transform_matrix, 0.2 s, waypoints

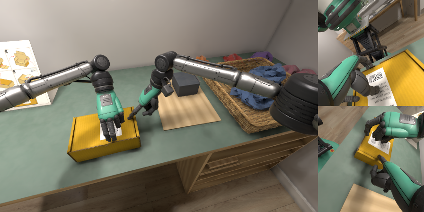R 493 13 905, 2 -31 -95, -8 95 -31, 0, tips 30 83 85, 27 148 90, 5 41 65, -10 38 58, -14 29 74. L 410 174 914, -11 2 -99, 92 37 -10, 62, tips 15 -8 124, 24 -85 125, 6 -85 125, -10 -40 66, -21 -39 59. Base. Head 0 41. Camera 119 0 1339, 69 0 -72, 0 -100 0
right matrix: -0.997 -0.078 0.018 0.493 -0.079 0.947 -0.312 0.013 0.007 -0.312 -0.950 0.905; gripper: 0.000; thumb: 0.030 0.083 0.085; index: 0.027 0.148 0.090; middle: 0.005 0.041 0.065; ring: -0.010 0.038 0.058; little: -0.014 0.029 0.074
left matrix: -0.367 0.923 -0.114 0.410 0.928 0.371 0.020 0.174 0.061 -0.099 -0.993 0.914; gripper: 0.062; thumb: 0.015 -0.008 0.124; index: 0.024 -0.085 0.125; middle: 0.006 -0.085 0.125; ring: -0.010 -0.040 0.066; little: -0.021 -0.039 0.059
base: 0.000 0.000 0.000
head: 0.000 0.721

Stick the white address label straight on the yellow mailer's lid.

right matrix: -0.997 -0.080 0.019 0.494 -0.082 0.942 -0.326 0.011 0.009 -0.326 -0.945 0.903; thumb: 0.030 0.083 0.084; index: 0.028 0.144 0.097; ring: -0.010 0.037 0.059; little: -0.011 0.030 0.072
left matrix: -0.367 0.923 -0.119 0.414 0.929 0.371 0.015 0.176 0.058 -0.105 -0.993 0.919; index: 0.024 -0.086 0.125; middle: 0.006 -0.086 0.125; little: -0.021 -0.040 0.058
